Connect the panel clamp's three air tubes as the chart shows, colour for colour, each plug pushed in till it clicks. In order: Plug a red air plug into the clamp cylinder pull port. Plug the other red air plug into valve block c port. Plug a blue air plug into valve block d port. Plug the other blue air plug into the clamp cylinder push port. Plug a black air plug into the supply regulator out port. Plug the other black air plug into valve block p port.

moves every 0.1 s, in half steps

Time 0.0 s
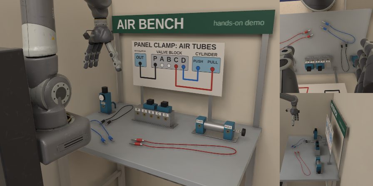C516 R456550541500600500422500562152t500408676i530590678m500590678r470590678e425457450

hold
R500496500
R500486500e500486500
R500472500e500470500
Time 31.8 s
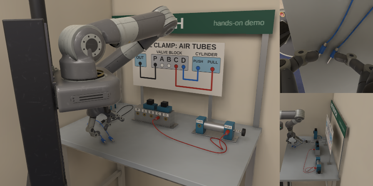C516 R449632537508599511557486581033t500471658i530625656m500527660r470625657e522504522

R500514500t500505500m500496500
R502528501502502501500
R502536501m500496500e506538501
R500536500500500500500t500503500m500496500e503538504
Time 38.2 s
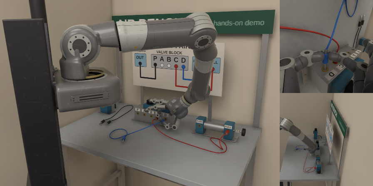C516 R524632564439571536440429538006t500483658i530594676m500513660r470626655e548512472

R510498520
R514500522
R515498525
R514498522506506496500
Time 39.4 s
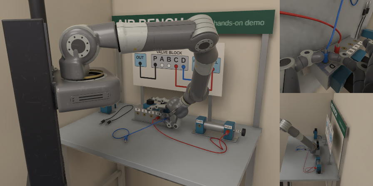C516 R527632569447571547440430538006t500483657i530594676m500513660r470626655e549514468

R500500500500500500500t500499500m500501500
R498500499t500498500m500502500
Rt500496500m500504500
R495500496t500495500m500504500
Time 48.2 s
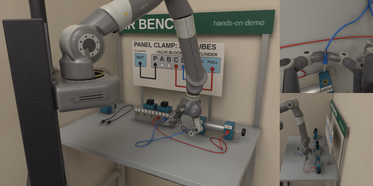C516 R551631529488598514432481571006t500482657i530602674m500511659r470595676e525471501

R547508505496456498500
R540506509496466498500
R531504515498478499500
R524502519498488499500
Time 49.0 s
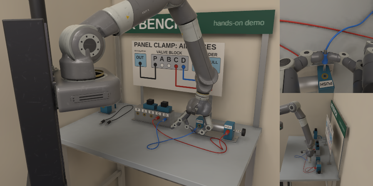C516 R561632533485599509417483552006t500482657i530602674m500511659r470595676e527478505

R506500516500498500500
R513500528499498502500
R514500527
R513500520
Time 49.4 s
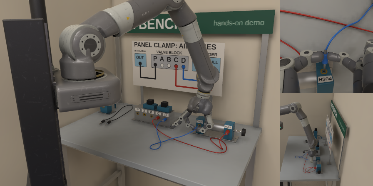C516 R563632538484598508416482552006t500482657i530602674m500511659r470595676e526481507

R513498520
R513498520
R512500521
R515500525501498498500
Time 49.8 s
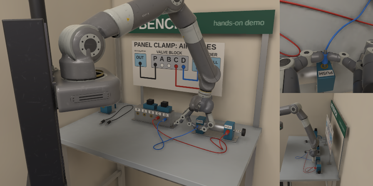C516 R565632541484598508416482552006t500482657i530602674m500511659r470595676e526483509

R514500522507500495500e500500500
R514498522513502491500e506492487
R514498522516502490500
R513496520516502490500
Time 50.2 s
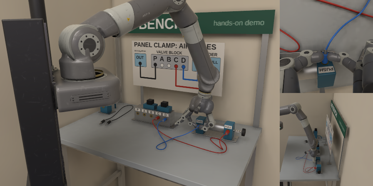C516 R567633544490598517416482552006t500482657i530602674m500511659r470595676e527482506

R510496516510502494500
R509496513
hold
hold
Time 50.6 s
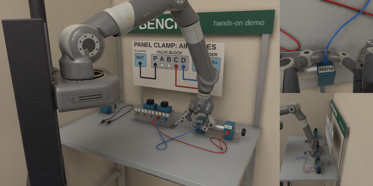C516 R567632544491598519416482552006t500482657i530602674m500511659r470595676e529481503

R503498508t500508496i500503498m500486493
R499500502500500500500t500500499i500501500m500499500
R497500501t500498500m500501500
R498500499t500497500m500502500
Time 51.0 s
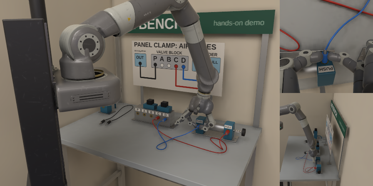C516 R567632544491598519416482552009t500480657i530602674m500513660r470595676e529481503

R498502499t500497500m500503500
R495500496t500492501i500506496m500510500r500508496
R492490489500502500500t500488501i500513491m500515500r500516492
R486476484500506500500i500516488m500511500r500522488
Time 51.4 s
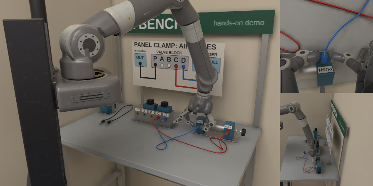C516 R566631543492598519417483553028t500472658i530610668m500523660r470606671e529479502

R469462485503514499500t500497500i500515489r500519488
R453456492506526501500i500510492r500513490
R438454503509538500500i500507495
R430456515510544498500r500505496
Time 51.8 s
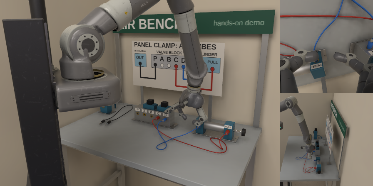C516 R554621542498597526431480570033t500470658i530624658m500527660r470619662e525467496

R427460522510548498500i500502498r500505496
R426464528510548498500r500505496
R424468532508548497500i500502498
R423472536508548497500i500503497e499486475
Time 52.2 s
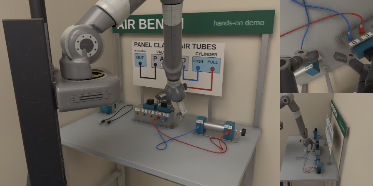C516 R538613549511595531461476589032t500471658i530622659m500527660r470624658e520458490

R418478540505546498500e497494496
R416482544500544500500e481496531
R413488551499542502500e461496557
R410494552498542504500e450496571
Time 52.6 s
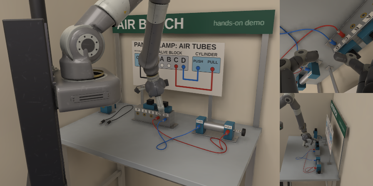C516 R519610559520594526494475597032t500471658i530622659m500527660r470624657e516456496

R410498552496538507500e446500574
R412502553496534509500e451508569
R413506555495534511500e459516562
R411510555494534513500
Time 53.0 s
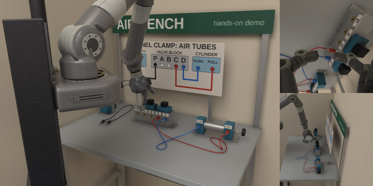C516 R500611570520597517524479595032t500471658i530622659m500527660r470625657e505458511

R412512553496536513500
R416514548498538513500
R418516545501540512500
R419516543502544510500
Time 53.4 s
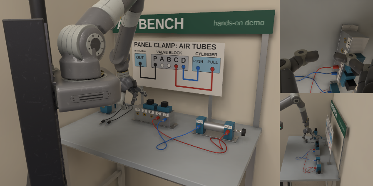C516 R481614581515598510553483583032t500471658i530622659m500527660r470625657e498464523

R425516539501546507500
R427518536501546507500
R431522531502548505500
R436522531503550504500
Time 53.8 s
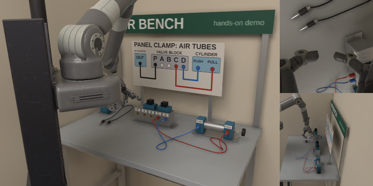C516 R465619588513599506581486557032t500471658i530622659m500527660r470625657e487470533

R435522528504550502500
R439522526502550501500
R439526524502550501500
R441528525504550502500
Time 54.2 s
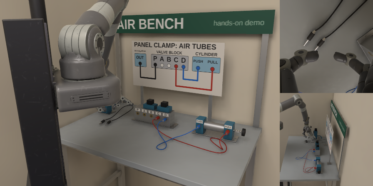C516 R451625594514599501597486521032t500471658i530622659m500527660r470625657e475477541

R450528520503542499500
R459528516503534499500
R472528511502522501500e465526516
R484524506502512501500
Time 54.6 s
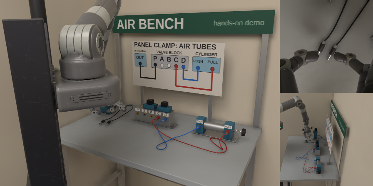C516 R443631597514599499599486498032t500471658i530622659m500527660r470625657e465484545

R492514503502506501500
hold
hold
hold
hold
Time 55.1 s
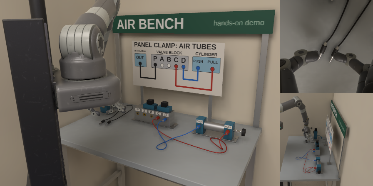C516 R442632598514599500599486496032t500471658i530622659m500527660r470625657e464485546

R503516499500492500500t500504500i500503498m500496500
R504532500498486499500t500505500m500495500
R503538499m500495500
R500536500t500504500m500495500
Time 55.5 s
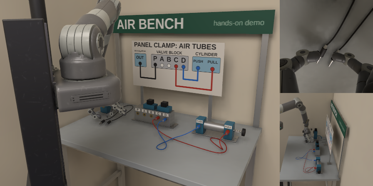C516 R443638598514599499599486502025t500474658i530624657m500523660r470625657e464490548

R501532498m500495500
R501526498t500503500m500495500
R500516500502498501500t500503500m500495500
Rt500503500m500495500
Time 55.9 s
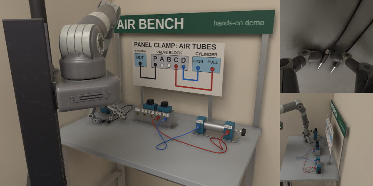C516 R442643598514599500599486503015t500478657i530625657m500517660r470625657e463494549

Rt500503501m500495500
Rt500498501m500499500
Rt500504498i500497503m500491495r500497502
R503502499t500510494i500493506m500481488r500494505
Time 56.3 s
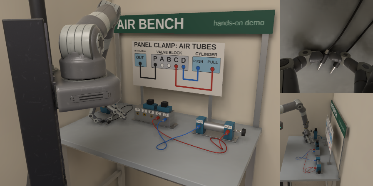C516 R442643598513599500599487503012t500479657i530624657m500514660r470624658e464494549

R501494498t500515492i500493506m500475483r500493506
R501482498i500492506m500480487r500492506
R500474500t500516492i500492506m500477486r500492506
R500476500i500492506r500492506
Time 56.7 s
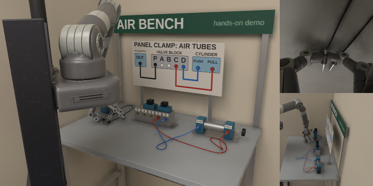C516 R443640598514599500599486503006t500482656i530615665m500511659r470615665e464491548

R500486500t500516492i500492505m500476485r500492505
R500494500i500492505r500492505
Ri500492505r500492505
Ri500492505m500475483r500492505
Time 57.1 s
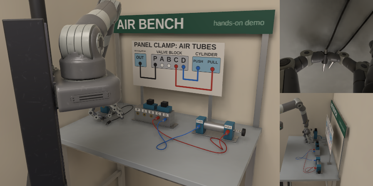C516 R443638598514599500599486503006t500483657i530606671m500512660r470605671e464490548

R500498500t500515491i500492504r500492504
R498482499501494498500
R496466500502488496500
R490456497504476493500i500496501r500496501
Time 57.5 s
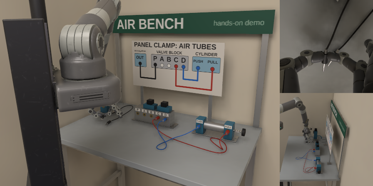C516 R442634598515599502599485507006t500483657i530598675m500512660r470597675e464487547

R488450497503466490500e477452484
R484448497505458489500
R484450497507452490500
R485452495507452490500
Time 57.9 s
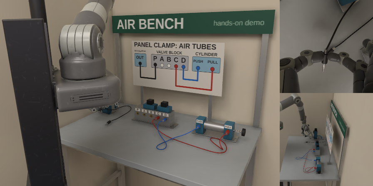C516 R439623597520597512590477537006t500483657i530594676m500512660r470594676e459476543

R485454495507452490500
R484460497509450491500
R486466497508450493500
R487474496508452493500
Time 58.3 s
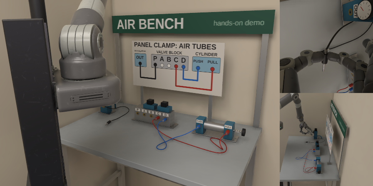C516 R436614597520595526568468566006t500483657i530594676m500512660r470594676e457466537

R488480497509452495500
R488484497509450495500
R491490496509450495500
R493496496508450497500
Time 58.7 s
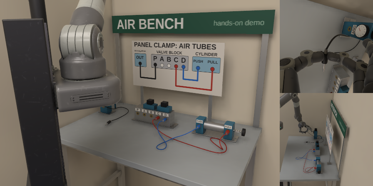C516 R433611596511592538537461584006t500483657i530594676m500512660r470594676e458461534

R492500498507450499500
R492506498507450499500
R495510497507450499500
R496514498507452499500
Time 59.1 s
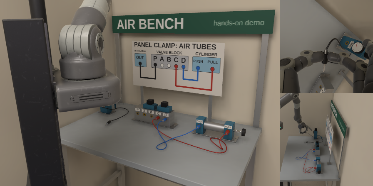C516 R431612596497590544502456590006t500483657i530594676m500512660r470594676e467462534

R494518499507452499500
R495520502509452500500
R496520503508452502500
R497522505510452503500
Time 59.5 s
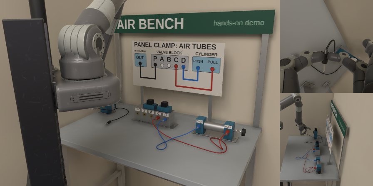C516 R429616596481587545468451581006t500483657i530594676m500512660r470594676e480469535

R496524509512452503500
R493524514513454506500
R493526519514456509500
R494530526515458514500
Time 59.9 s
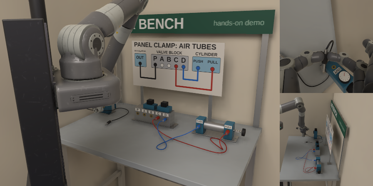C516 R427621599462582542444443560006t500483657i530594676m500512660r470594676e496482535

R495532533518462518500
R497532543519470520500
R499532548518476522500
R504528551514480522500
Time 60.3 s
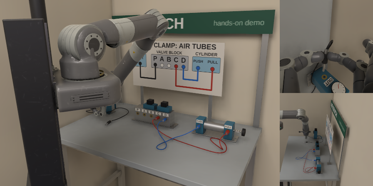C516 R425628607442571540440429537006t500483657i530594676m500512660r470594676e515510529

R509524551513484520500e530622475
R512516544509490513500e512582484
R512510535505496509500e501550494
R512504521e498524499
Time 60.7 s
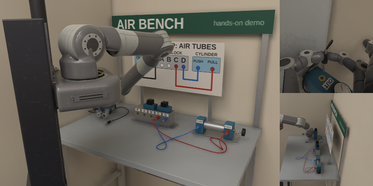C516 R427632617431562538444421527006t500483657i530594676m500512660r470594676e519528526

Re501510498
hold
hold
Rt500515490m500476484r500506498
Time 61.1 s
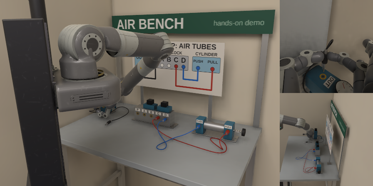C516 R427632617431561538445421527006t500483657i530594676m500512660r470594676e519529526

Rr500515492
Rr500516491
Rr500515491
Rr500515490
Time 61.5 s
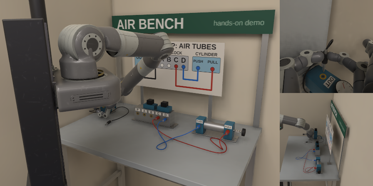C516 R427632617431561538445421527006t500483657i530594676m500512660r470610668e519529526

Rr500512491
Rr500511491
Rr500508493
Rr500505496
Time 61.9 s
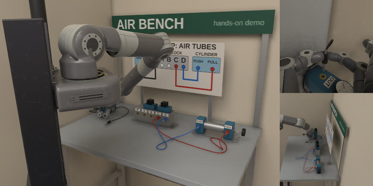C516 R427632617431561538445421527006t500483657i530594676m500512660r470624657e519529526

hold
hold
R507498512499498502500
R513498524
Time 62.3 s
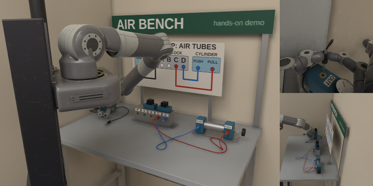C516 R429632619430561538445421527006t500483657i530594676m500512660r470626655e519530526

R515498525499500502500
R513498520
R512498517
R512498517501502498500
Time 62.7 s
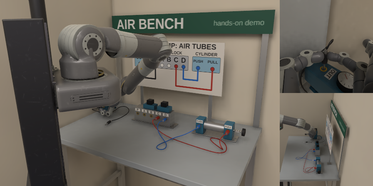C516 R431632624430561538446421527006t500482657i530594676m500512660r470626656e517531527

R507500512507510495500
R506500510515522492500
R505498504520528492500
R505496504520528490500
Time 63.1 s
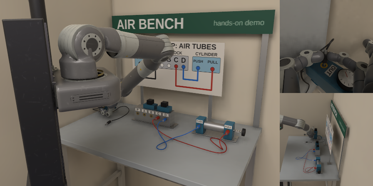C516 R432632626441559554446421528006t500482658i530594676m500512660r470626656e520532525

R505498504520528490500
R505498504518526491500
R508496511510512494500
R514496516503498499500
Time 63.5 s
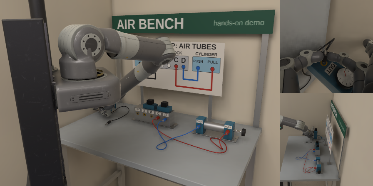C516 R432632626451557566446421528006t500481658i530594676m500511660r470626656e521534523

R518496522500496500500
R522496528
R520498528
R516498521
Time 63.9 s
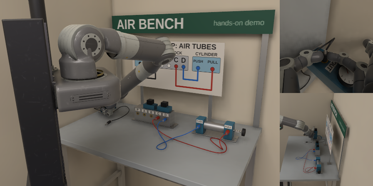C516 R434632629450557565446421527006t500481658i530594676m500511659r470626656e521534523

hold
hold
R505498509500500500500t500508495m500487493
R499498502t500500501m500499500
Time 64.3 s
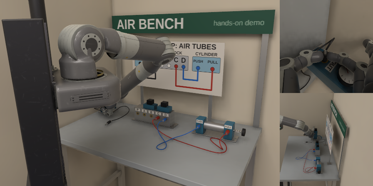C516 R434632629449557565446420528007t500481658i530594676m500511659r470626656e521534523

R498498499t500498500m500501500
R498500499t500497500m500503500
R496502498500498500500t500496499m500504500
R495500496t500493499i500509496m500510500
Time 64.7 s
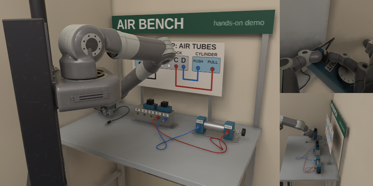C516 R434632628449557565446420527013t500478658i530594676m500514660r470626656e521534523

R499496484500500500500t500490500i500519490m500512500r500499501
R499490470498504499500t500495500i500518490
R499482457497514496500i500516490
R499476448495524496500i500513491e506454501
